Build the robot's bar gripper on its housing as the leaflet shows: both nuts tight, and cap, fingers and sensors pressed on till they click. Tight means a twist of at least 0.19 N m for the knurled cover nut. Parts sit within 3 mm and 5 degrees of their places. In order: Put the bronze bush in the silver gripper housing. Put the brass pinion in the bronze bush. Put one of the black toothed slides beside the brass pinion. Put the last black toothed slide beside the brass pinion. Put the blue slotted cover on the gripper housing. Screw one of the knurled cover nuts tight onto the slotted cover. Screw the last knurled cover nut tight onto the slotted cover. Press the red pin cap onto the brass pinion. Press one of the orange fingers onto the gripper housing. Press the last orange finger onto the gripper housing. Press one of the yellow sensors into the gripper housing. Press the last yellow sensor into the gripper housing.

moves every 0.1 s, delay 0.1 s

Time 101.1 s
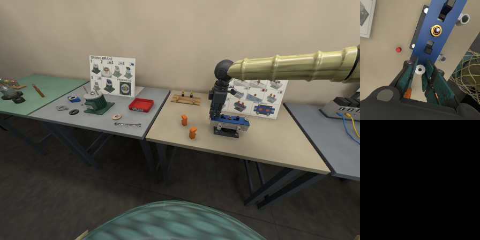C542 R547604382500600500477500403021e637520306

R500499500500553500500
R500499500500553500500e489480495
R500499500500553500500
R500499500500553500500e487480495
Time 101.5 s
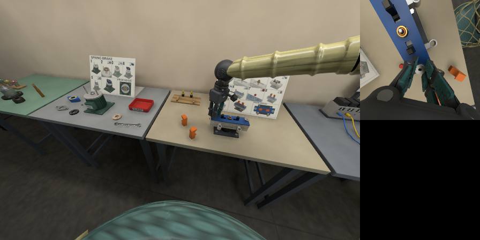C542 R547605382500600500414500449021e633511304

R500499500500553500500
R500499500500553500500e484478495
R500499500500553500500
R500499500500553500500e480476494
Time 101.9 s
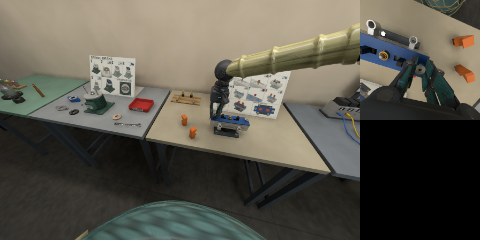C542 R547605382500600500404500526021e626502302

R500499500500553500500
R500499500500553500500e475476494
R500499500500553500500
R500499500500553500500e470475493
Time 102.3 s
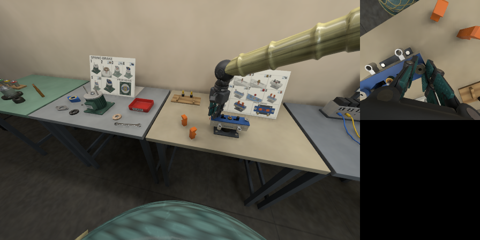C542 R547605382499600500452500588021e616491300

R500499500500548500500
R500499500500529500500e482487496
hold
hold
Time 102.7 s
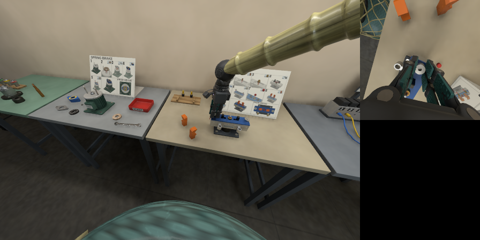C542 R547605382499600500506500600021e606482297

R500498500500500499510
R500498500500500499508
hold
hold
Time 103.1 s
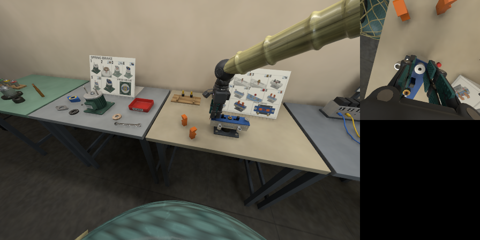C542 R547604382500600500506500600029e605482297

hold
R499501500500486500500
R499500499500464500500e525518505
R500501499500451500500
